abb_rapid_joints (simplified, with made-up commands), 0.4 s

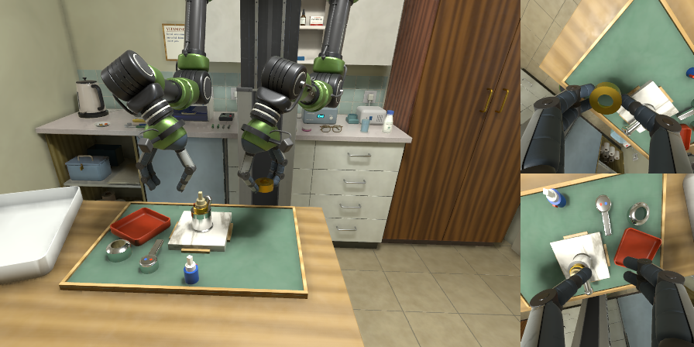R joints 7 12 97 37 -104 100, 540 -219 1041, 1 -8 -100, -10 -99 8, 44, tips 0 -31 145, 12 31 147, -12 31 147. L joints -25 11 97 14 -77 156, 517 -2 1038, -6 8 -100, 64 -76 -10, 33, tips 0 25 144, 12 -25 146, -12 -25 146. Torso joints 816. Base. Camera 1117 4 1343, -90 -2 -43, -3 100 2
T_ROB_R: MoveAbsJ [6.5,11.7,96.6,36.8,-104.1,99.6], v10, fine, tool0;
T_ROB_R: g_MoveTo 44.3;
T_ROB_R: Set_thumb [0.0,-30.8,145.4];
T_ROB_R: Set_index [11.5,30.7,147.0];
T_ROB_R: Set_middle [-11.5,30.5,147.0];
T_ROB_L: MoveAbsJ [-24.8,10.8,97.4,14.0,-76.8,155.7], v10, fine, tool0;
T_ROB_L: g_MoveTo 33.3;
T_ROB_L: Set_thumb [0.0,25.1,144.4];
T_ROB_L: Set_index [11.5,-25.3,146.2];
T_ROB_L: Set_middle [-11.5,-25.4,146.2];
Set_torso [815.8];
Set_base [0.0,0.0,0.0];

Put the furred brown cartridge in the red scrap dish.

T_ROB_R: MoveAbsJ [-2.7,8.4,98.8,35.5,-98.8,106.8], v200, fine, tool0;
T_ROB_R: g_MoveTo 44.5;
T_ROB_R: Set_thumb [0.0,-31.2,145.5];
T_ROB_R: Set_index [11.5,30.7,147.1];
T_ROB_R: Set_middle [-11.5,30.6,147.1];
T_ROB_L: MoveAbsJ [-23.8,10.2,98.1,14.3,-77.4,154.7], v30, fine, tool0;
T_ROB_L: g_MoveTo 18.5;
T_ROB_L: Set_thumb [0.0,-6.5,129.4];
T_ROB_L: Set_index [11.5,0.3,137.2];
T_ROB_L: Set_middle [-11.5,0.3,136.0];
Set_base [0.1,0.0,0.0];
